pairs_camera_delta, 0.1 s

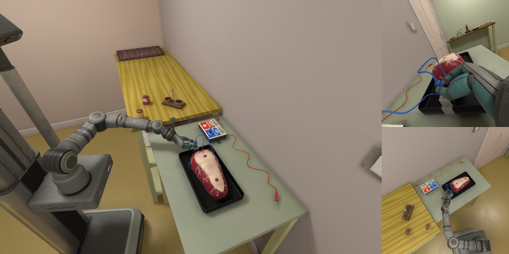R 19 91 989, 93 17 33, 16 62 -77, 1, tips 17 30 104, 16 48 105, 5 38 53. Base. Camera 772, -2 -78 -63

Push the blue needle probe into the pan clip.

position x=+1 y=+9 z=+8 rotation rx=+0.1 ry=-0.2 rz=+0.2 grip=-1 thumb thumb_x=+0 thumb_y=+20 thumb_z=-8 index index_x=+1 index_y=-19 index_z=-9 middle middle_x=+0 middle_y=+0 middle_z=+0
